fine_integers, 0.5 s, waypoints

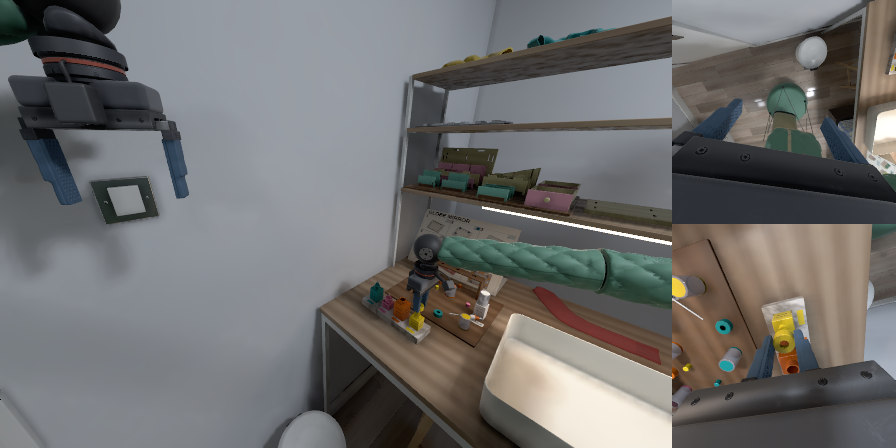R 645 -455 116, 0 0 -100, -39 92 0, 28. L 498 153 563, 0 0 -100, 0 -100 0, 110. Base. Camera 149 -28 626, 90 -26 -35, -27 -96 0
64456,-45522,11619,-6192,30798,-45,2799,49789,15256,56307,-31393,-6,23,11000,0,0,0

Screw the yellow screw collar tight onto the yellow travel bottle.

64521,-45459,8998,-6178,30769,-90,1815,49828,15314,56276,-31404,-8,15,11000,38,2,-3
